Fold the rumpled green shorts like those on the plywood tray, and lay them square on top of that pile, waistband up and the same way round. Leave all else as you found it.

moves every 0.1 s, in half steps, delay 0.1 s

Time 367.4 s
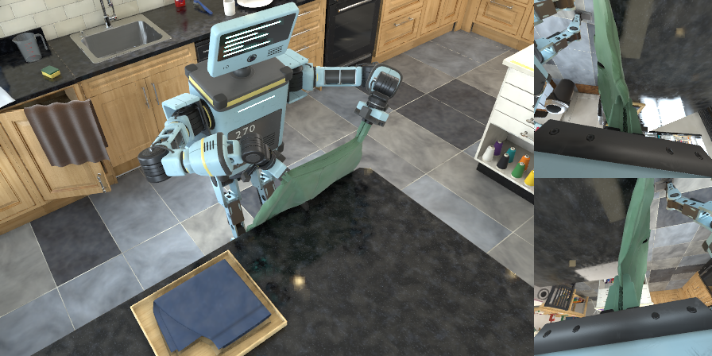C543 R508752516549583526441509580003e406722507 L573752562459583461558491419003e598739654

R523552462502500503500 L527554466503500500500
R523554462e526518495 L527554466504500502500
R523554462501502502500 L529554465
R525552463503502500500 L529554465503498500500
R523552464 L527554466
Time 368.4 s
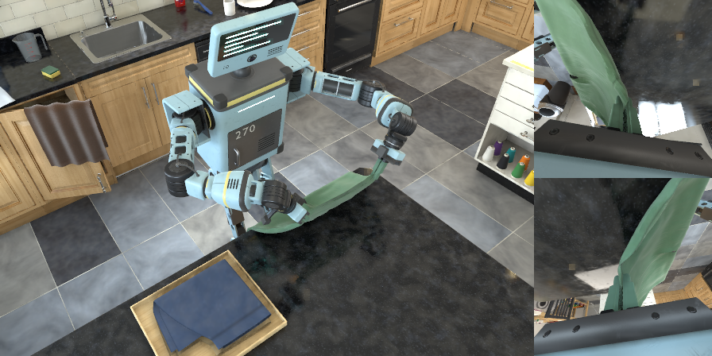C543 R522780496548583529441506581003e424736506 L587780543458583464558494419003e594749637

R518546471 L522548473
R516536478 L520538480
R511526481 L515528486
R505514491 L508514494
hold
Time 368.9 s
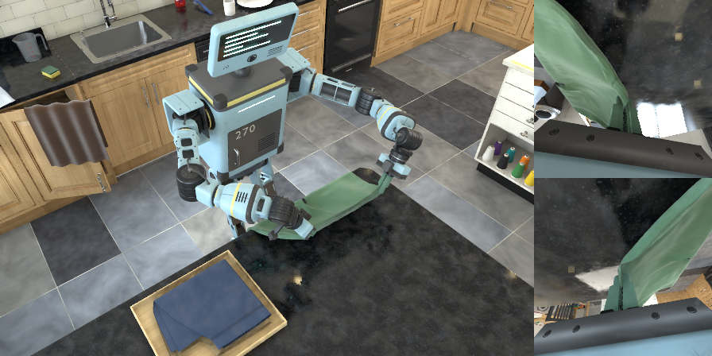C543 R526789491548583528441506581003e430741506 L591788537458583464558494419003e591752631

R497500500 L501502502
hold
hold
hold
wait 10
B507500500
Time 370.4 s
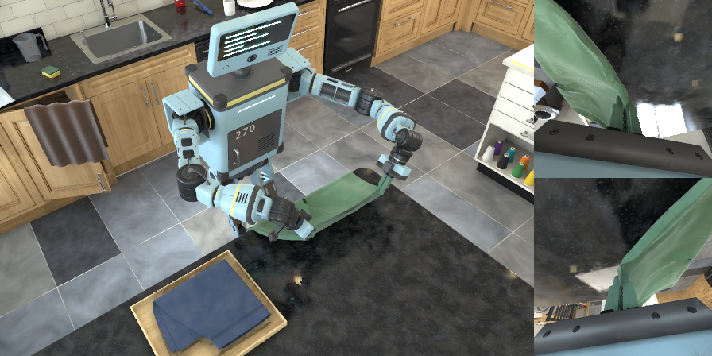C543 R526789491548583528441506581003e430741506 L591789537458583464558494419003e591752631

B521500500
B536500500
B548500500
B555500500
B554500500
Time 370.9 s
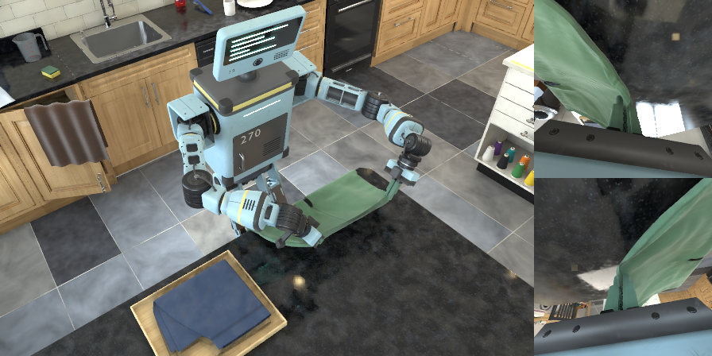C543 R536789477548583528441506581003e442741491 L601789524458583464558494419003e603752615

B546500500
B533500500
B517500500
hold
hold
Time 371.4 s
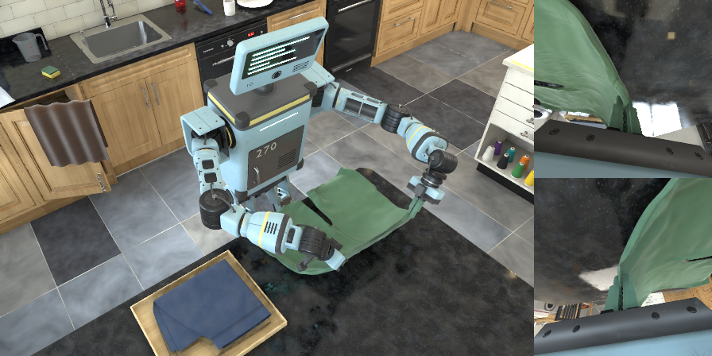C543 R548789461547583529441506581003e451741478 L613789508458583464558494419003e612752603

hold
hold
hold
hold
hold
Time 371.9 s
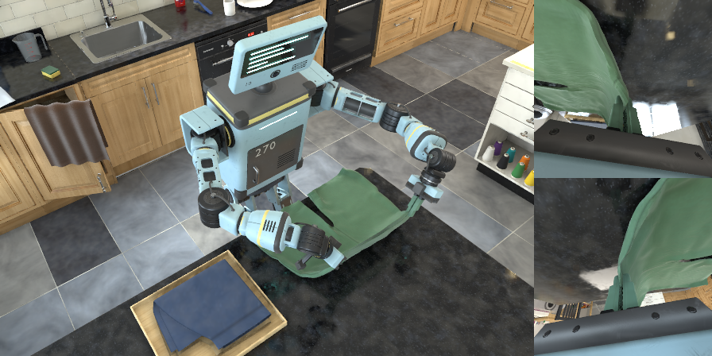C543 R547789463548583528441506581003e451741479 L612789509458583464558494419003e612752603

R498498501 L498498501500500500500
R500500500500500500500
R500506500 L501506502
R498524501501500502500e498532491 L500524503503500500500e507524500
R498548501504500502500e496568478 L500546503504500502500e517552499
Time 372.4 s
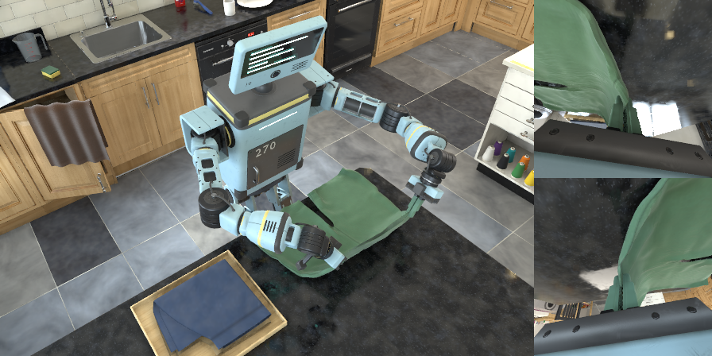C543 R547789463548583528441507581003e451741479 L612789509458583463558494419003e612752603

R497566500505500504500e492590470 L500564503505500504500e526572500
R499554498e489586473 L502552499e526572505
R500534500499500498500e489576479 L502536499499500498500e522562506
R497528500498500497500e491570482 L500530503499500498500e519558505
R499522498e495566484 L501522502498500497500e517554502
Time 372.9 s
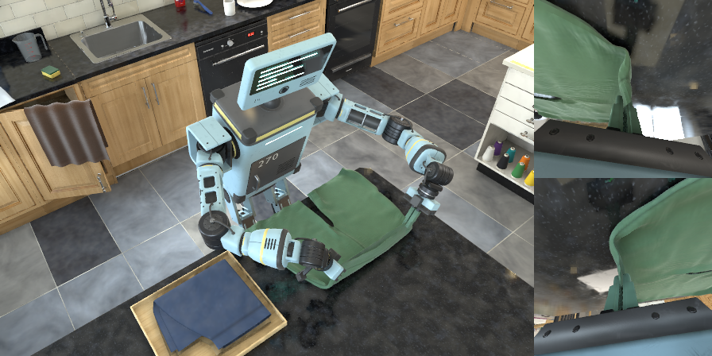C543 R547804463546583530441504581003e449762473 L612804509457583465558496419003e617769603

R500510497497500500500e499558486 L502512499e516548501
R500496497497500500500e501538492 L502496499499500498500e507526500
R500490500499500498500
hold
hold
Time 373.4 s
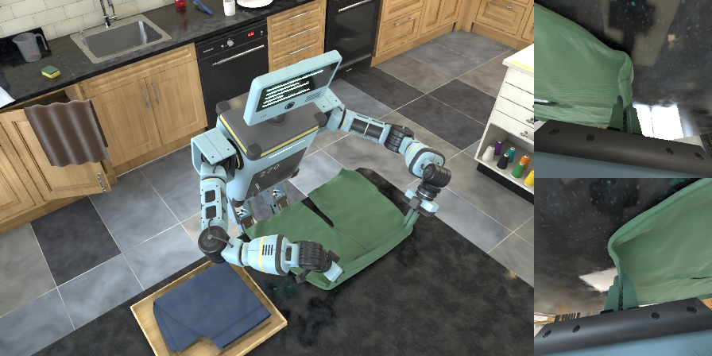C543 R547805463548583528441507581003e449774470 L612805509458583463558494419003e620779603

L500506500500500500500
hold
hold
R500506500 L502504499
R504506492 L505506494
